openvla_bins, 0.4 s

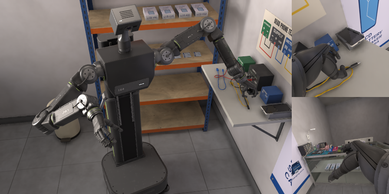R -111 149 1018, 81 58 5, -18 33 -93, 81, tips 13 -10 103, 18 89 104, 3 90 105, -11 90 102, -24 88 86. L 612 6 1566, 3 94 35, -100 2 4, 13, tips 14 -21 91, 14 -57 91, 6 -36 62, -9 -34 55, -18 -33 50. Base. Camera 1026, -4 -80 -60

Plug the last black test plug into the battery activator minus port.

128 128 128 128 128 128 255 128 128 128 128 128 128 128 128 128 128 128 128 128 128 128 128 133 126 128 130 131 40 128 128 128 128 128 128 128 128 128 128 128 128 128 128 128 128 128 128
